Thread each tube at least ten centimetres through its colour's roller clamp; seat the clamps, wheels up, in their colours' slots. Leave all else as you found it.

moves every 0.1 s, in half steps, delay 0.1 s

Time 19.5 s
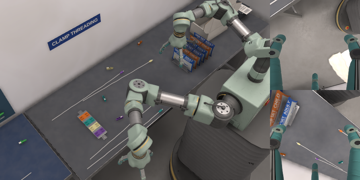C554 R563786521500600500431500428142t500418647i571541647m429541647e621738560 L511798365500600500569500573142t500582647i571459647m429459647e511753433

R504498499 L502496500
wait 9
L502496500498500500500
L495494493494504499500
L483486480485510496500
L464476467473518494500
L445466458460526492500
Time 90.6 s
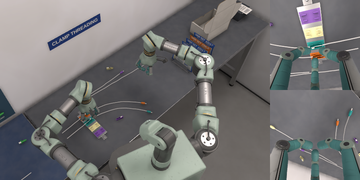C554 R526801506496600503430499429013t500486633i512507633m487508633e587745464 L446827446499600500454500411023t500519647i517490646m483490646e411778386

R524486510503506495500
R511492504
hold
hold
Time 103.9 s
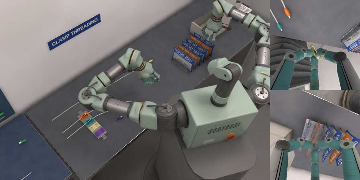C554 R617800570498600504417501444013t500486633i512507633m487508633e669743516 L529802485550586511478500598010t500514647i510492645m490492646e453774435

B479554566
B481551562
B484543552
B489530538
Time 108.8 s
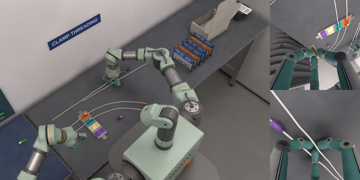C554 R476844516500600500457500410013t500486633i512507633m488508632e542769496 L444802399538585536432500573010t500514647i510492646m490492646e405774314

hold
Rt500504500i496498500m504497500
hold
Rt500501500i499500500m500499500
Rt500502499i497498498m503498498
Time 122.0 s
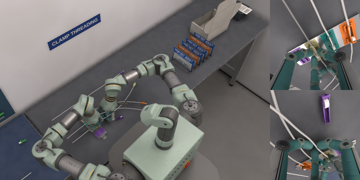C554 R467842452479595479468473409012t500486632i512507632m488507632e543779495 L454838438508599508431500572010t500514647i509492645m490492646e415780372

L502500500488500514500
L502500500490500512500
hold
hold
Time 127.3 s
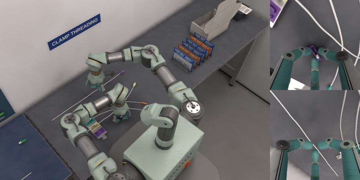C554 R454826493496600503467502406013t500486632i513507633m487507632e527759491 L488840451500600500455500589017t500516647i514492647m485491647e439776401

Lt500499499i500501500m502501500
Lt500496498i497503498m504503498
L501498496t500496497
Lt500494498i496504498
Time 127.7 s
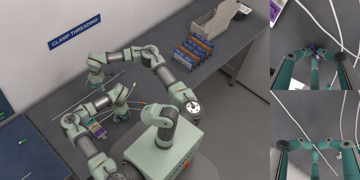C554 R454826493496600503467502406013t500486632i513507633m487507632e527759491 L488840451500600500455500589013t500515647i512492646m488492646e439776401

hold
Li497503499m502503499
hold
hold
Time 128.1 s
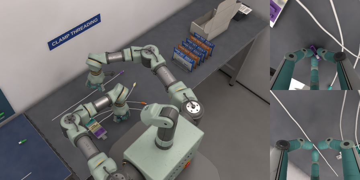C554 R454826492496600503467502406013t500486632i513507633m487507632e527759491 L488840451500600500455500589011t500514647i510492646m489492646e439776401

R489504494 L500482498
R474508490 L499464496e496488499
R451518481 L492438487502500498500i500503499
R432522476 L484426472505498495500
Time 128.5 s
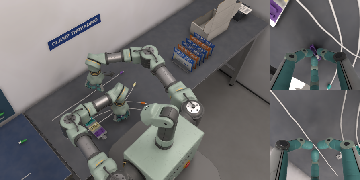C554 R453827492497600503467502406013t500486632i513507633m487507632e525759490 L488838451500600500455500589010t500514647i509492646m490492646e439775401

R423528472 L465426445511494490500
R425526471 L449436421514488484500
R442520477 L436444401515486479500
R459512482 L433448395517486479500
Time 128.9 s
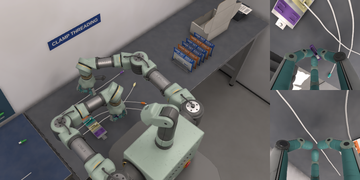C554 R440832488497600503467502406013t500486632i513507633m487507632e512763481 L483826444505600505452498588010t500514647i509492645m490492646e429771393

R480506491 L433450395517486479500
R493502495 L435452395517486479500
L433452395515486477500i501504499
L433452395515486477500
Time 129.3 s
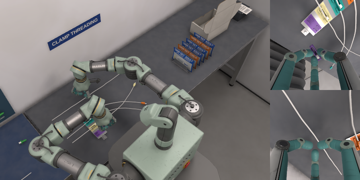C554 R435834486497600503467502406013t500486632i513507633m487507632e507765477 L471817426517597517444495583010t500514647i509492645m490492646e412773369

L433452395512486476500i499503499
L435452397512486476500
L438454402513488478500
L444458412511488480500
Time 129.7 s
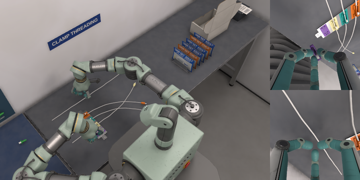C554 R435834486497600503467502406013t500486632i513507633m487507632e506765477 L458808406530591528436497577010t500514647i510493645m490492646e404776330

L454466428510492484500
L467474446506494487500
L481484467505496491500
L489490481
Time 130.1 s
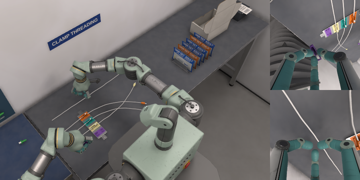C554 R435834486497600504467502406013t500486632i513507633m487507632e506765477 L451803395536586535432499573010t500514647i509493645m490492646e405775313

L497494492
hold
hold
hold
hold
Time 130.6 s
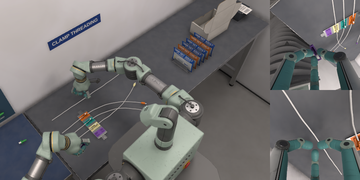C554 R435834486497600504467502406013t500486632i513507633m487507632e506765477 L449802392538585536431500573010t500514647i509493645m490492646e406775308

R504496499
L506496501
R504496501
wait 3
R504510499498500498500
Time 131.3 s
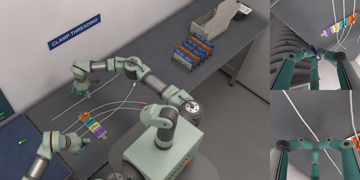C554 R435834486497600504467502406013t500486632i513507633m487507632e507765477 L449802392538585536431500573010t500514647i509493645m490492646e406775309

R504524499497498496500
R504540497495496495500
R502544498495496495500
R504542499
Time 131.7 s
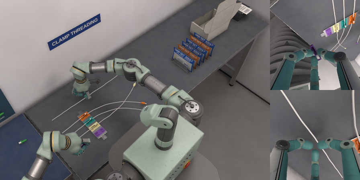C554 R435838486498600502468501405013t500486632i513507633m487507632e505767475 L449802392538585536431500573010t500514647i509493645m490492646e406775309

R504530499
R504518499
hold
hold
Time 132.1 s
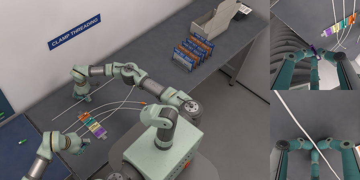C554 R435844486500600500469500405013t500486632i512507632m487507632e503771473 L449802392538585536431500573010t500514647i509493645m490492646e406775309

hold
Rt500499501m500500501
Rt500504501i497498501m503498501
Ri496498501m504498501
Rt500502500i498499500m502499500
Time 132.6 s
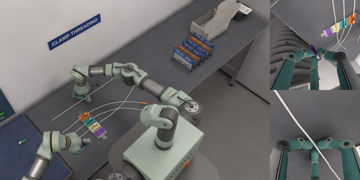C554 R435844486500600500469500405011t500487632i512507632m488507632e503771472 L449802392538585536431500573010t500514647i509493645m490492646e406775309

Rt500502499i497498498m503498498
Rt500504497i494497496m506497496
Ri495497497
hold
